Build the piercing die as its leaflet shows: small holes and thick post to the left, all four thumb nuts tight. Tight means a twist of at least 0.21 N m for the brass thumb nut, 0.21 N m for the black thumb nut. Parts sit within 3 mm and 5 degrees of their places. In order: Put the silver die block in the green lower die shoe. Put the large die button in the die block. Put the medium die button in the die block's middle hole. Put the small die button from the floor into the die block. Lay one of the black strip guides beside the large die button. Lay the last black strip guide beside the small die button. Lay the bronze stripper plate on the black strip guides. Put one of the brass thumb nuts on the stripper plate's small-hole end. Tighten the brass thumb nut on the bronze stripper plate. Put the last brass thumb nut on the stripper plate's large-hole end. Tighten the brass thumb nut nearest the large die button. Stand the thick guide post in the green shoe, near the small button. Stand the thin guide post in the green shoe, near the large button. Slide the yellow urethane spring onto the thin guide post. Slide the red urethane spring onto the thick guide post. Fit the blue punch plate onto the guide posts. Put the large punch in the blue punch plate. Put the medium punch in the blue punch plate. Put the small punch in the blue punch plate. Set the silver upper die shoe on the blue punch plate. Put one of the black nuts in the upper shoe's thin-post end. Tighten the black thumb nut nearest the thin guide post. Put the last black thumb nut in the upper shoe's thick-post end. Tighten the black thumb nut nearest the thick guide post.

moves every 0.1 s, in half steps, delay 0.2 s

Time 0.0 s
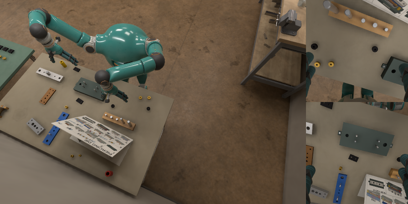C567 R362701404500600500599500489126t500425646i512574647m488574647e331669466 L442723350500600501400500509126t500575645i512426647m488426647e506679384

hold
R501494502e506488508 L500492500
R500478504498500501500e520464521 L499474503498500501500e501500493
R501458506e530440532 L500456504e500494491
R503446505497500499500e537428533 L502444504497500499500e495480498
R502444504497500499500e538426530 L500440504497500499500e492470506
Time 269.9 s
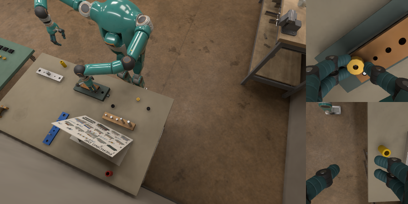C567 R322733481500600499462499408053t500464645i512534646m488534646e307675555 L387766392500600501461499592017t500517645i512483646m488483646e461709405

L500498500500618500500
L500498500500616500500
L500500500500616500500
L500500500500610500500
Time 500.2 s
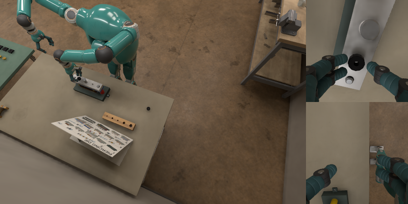C567 R300733463500600500538500593062t500460645i512539647m488539647e285675537 L362748405499600499497499400029t500524646i512478647m488477646e435675394

L500508500500384500500e493474514
L501516502500392500500
L501512502500434500500
L500502500501476502500
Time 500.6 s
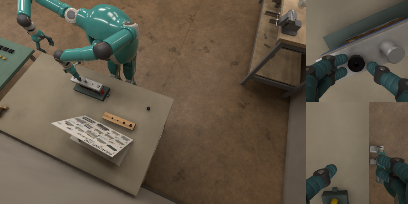C567 R300733463500600500538500593062t500460645i512539647m488539647e285675537 L363749405501600499574499433029t500524646i512478647m488477646e434670396

hold
hold
L502500499500502500500t500495499i500504500m500504500
Lt500494499i500505500
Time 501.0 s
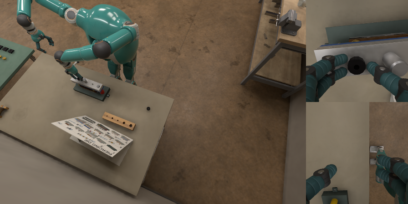C567 R300733463500600500538500593062t500460645i512539647m488539647e285675537 L363750405500600499586499449029t500524646i512478647m488477646e433669397

L502500499500502500500t500494500i500505500m500504500
L502500499500510500500t500495500i500505500m500505500
L500500500499550498500t500499500i500501500m500501500
L499502498499592498500t500490496i500509497m500508497
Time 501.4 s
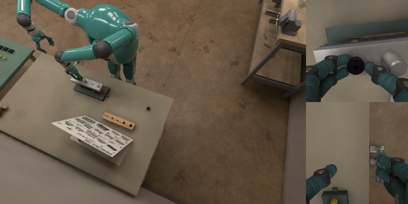C567 R300733463500600500538500593062t500460645i512539647m488539647e285675537 L363750405500600499585499447021t500519646i512481647m488480647e434669397

L499502498500612500500t500480490i500517493m500516494
L497500499500616500500t500472485i500522490m500521491
L497500499498616501500t500474486m500521491
L496498500498616501500t500474487i500521491m500522491
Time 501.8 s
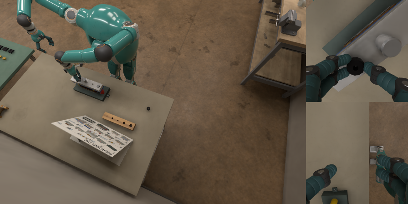C567 R300733463500600500538500593062t500460645i512539647m488539647e285675537 L363750405500600499533499405018t500517645i512484646m488482646e435673395

L496498502500616500500
L496498502500616500500
L497498503498618501500e501512497
L497498503498618501500
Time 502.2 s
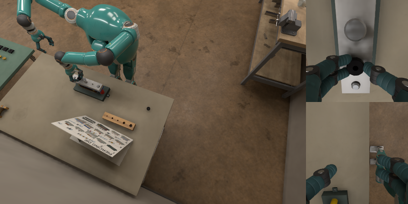C567 R300733463500600500538500593062t500460645i512539647m488539647e285675537 L363750404499600500448500414017t500517645i512484646m488482646e435678392

L499498503498616501500
L499498503500616500500
L500498504500616500500
L501498502498616501500
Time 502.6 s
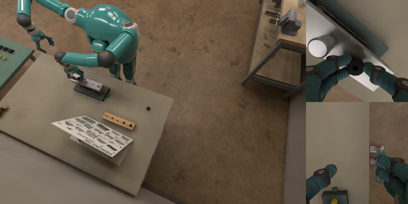C567 R300733463500600500538500593062t500460645i512539647m488539647e285675537 L362750405499600500401499486017t500517645i512484646m488482646e436682391

L501498502498616501500
L503498503500616500500
L503500501500616500500
L503500501498618501500e501506497
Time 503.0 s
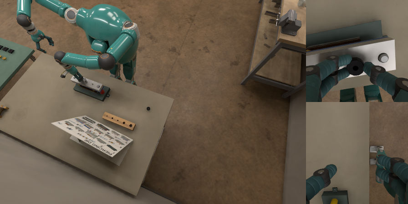C567 R300733463500600500538500593062t500460645i512539647m488539647e285675537 L362750405500600501426499567017t500517645i512484646m488482646e435686390

L503498501498616501500
L504498500500616500500
L504498498500616500500
L504498498499616498500
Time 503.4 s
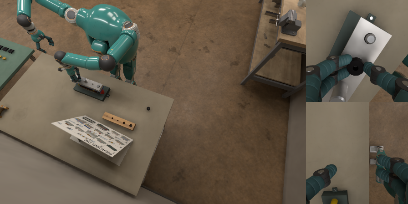C567 R300733463500600500538500593062t500460645i512539647m488539647e285675537 L363750406500600500505500600017t500517645i512484646m488482646e435688390

L504498498499616498500
L503500497500616500500
L503498497500616500500
L501498497500608500500
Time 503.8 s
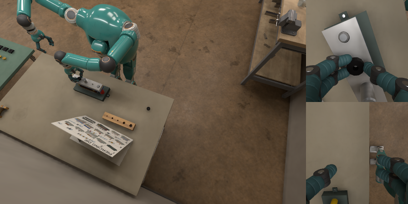C567 R300733463500600500538500593062t500460645i512539647m488539647e285675537 L363750406501600500573499568017t500517645i512484646m488482646e435691389

L501500497500568500500
hold
hold
L499498498500500500500
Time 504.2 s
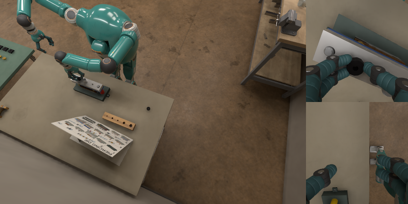C567 R300733463500600500538500593062t500460645i512539647m488539647e285675537 L363750405501600500600499501016t500517645i512484646m488482646e436694389

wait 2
Lt500480491i500515494m500517494
L498496501t500493497i500505498m500506498
L498496501500498500500t500501500i500499500m500499500
L498496501500490500500t500502500i500498500m500498500
L498486501500450500500t500502500i500497500m500497500e499480503
L498480501500408500500t500502500i500497500m500497500
